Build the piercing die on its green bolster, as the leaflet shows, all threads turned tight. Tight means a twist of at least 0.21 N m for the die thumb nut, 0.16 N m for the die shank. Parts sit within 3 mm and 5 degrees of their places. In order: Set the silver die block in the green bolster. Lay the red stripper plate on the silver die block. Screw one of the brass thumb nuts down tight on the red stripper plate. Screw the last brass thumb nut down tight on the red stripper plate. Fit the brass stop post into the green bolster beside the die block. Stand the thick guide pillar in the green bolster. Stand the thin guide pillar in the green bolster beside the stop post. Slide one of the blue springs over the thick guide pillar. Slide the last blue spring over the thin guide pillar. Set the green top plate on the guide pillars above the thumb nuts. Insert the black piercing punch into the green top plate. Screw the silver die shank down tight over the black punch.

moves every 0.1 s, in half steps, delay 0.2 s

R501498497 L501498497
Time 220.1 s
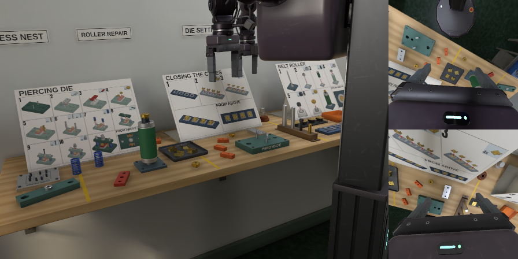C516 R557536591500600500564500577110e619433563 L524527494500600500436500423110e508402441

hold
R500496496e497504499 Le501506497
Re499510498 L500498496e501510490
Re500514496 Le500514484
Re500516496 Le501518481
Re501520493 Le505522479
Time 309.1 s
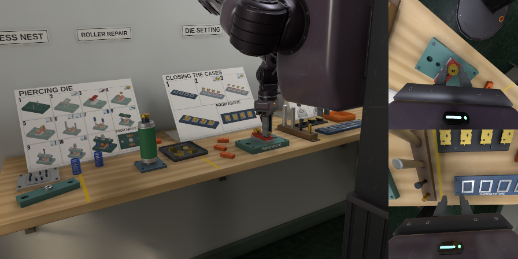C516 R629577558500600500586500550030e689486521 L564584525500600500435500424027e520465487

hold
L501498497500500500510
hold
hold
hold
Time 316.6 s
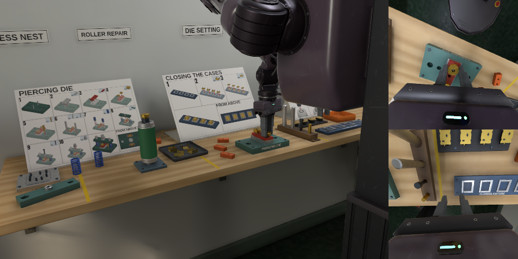C516 R629577558500600500586500550030e689486521 L564584525500600500428500431032e520465487

hold
L500498496500482500500
L502498495500436500500
L503500496500396500500
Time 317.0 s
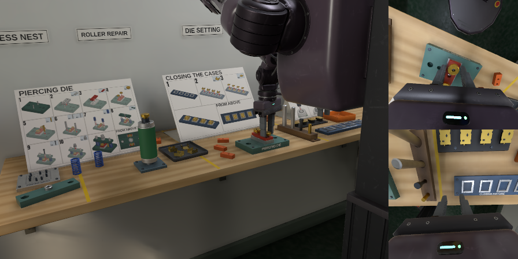C516 R629577558500600500586500550030e689486521 L564584525500600500432500427036e520466487

L501500497500384500500
L499498498502382499500
L498498496502382499500
L498500496500382500500
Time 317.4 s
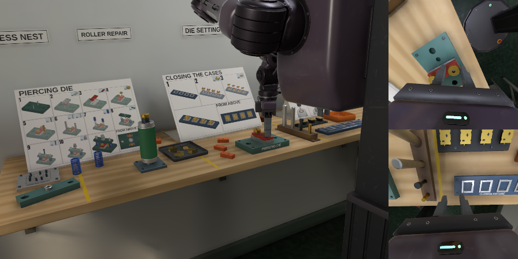C516 R629577558500600500586500550030e689486521 L565584525500600500508500400036e513474488

L501500497500382500500
L501498497500382500500
L498498496500382500500
L498500496500382500500e496526500
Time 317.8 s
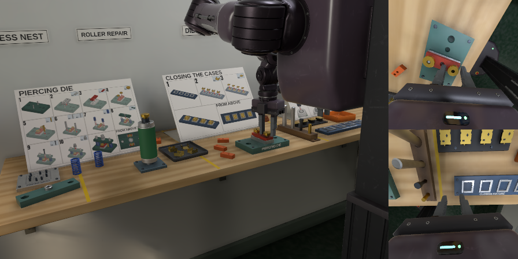C516 R629577558500600500586500550030e689486521 L565584525500600500583500445036e508483488

L501500497498382501500e504508503
L501498497498382501500e504504503
L499498498501382502500e501506502
L498500496501382502500e503500501
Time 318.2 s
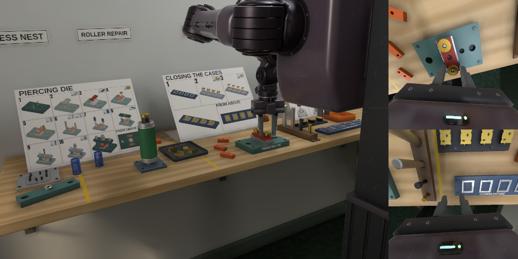C516 R629577558500600500586500550030e689486521 L565584525500600499595500531036e507486488

L498498496500382500500e503502501
L500498496500382500500e503498501
L499498498500382500500e501504502
L499500498500382500500e501504502
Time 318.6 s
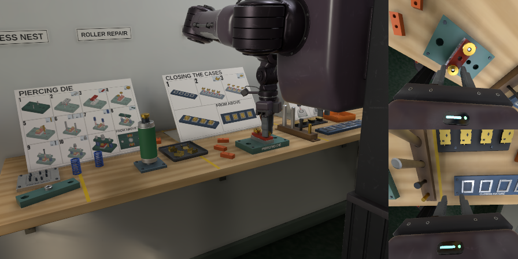C516 R629577558500600500586500550030e689486521 L565584525500600500535500594036e507486488

L499500498500382500500e505494502
L500500496500382500500e503504501
L500496496500382500500e503500501
L498498496500382500500e505498502
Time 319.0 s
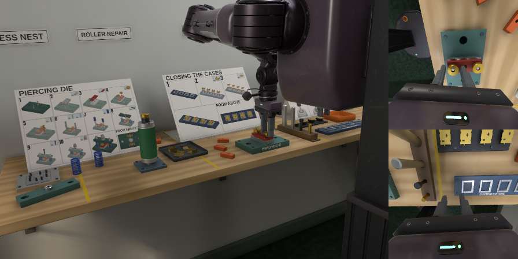C516 R629577558500600500586500550030e689486521 L565584525500600500449500586036e507486488

L499498498500382500500e505500502
L499500498500400500464
L499498498500446500500
hold
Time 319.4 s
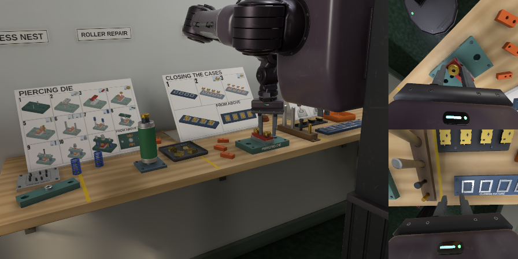C516 R629577558500600500586500550030e689486521 L565584525500600500402500519036e507487488

L498498496
hold
hold
L500500496500518500500
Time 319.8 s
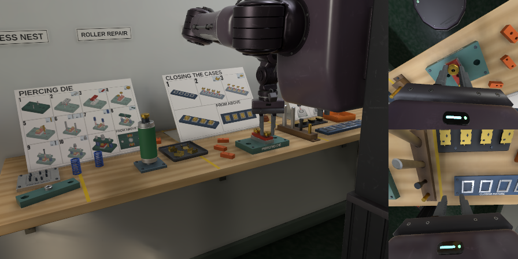C516 R629577558500600500586500550030e689486521 L564584525500600500401500512026e507488488

L500500496500564500500
L500500496500604500500e515468503
L500500496500616500500
L500500496500618500500
